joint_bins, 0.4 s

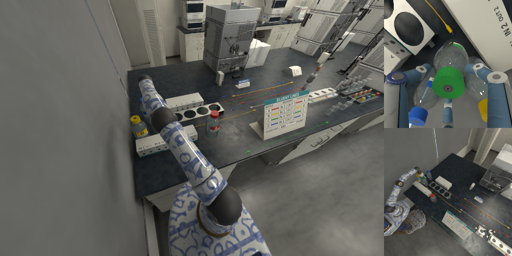R joints -22 63 -33 39 29 75 -106, 716 135 203, 14 0 -99, -31 95 -4, 74, tips 0 -45 147, 39 23 146, -39 23 147. Torso joints 575. Base. Camera 13 124 797, 62 -23 -75, -35 -94 0

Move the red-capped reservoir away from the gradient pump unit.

129 128 128 125 128 131 128 137 128 127 128 130 129 128 127 129 128 128 128 128 128
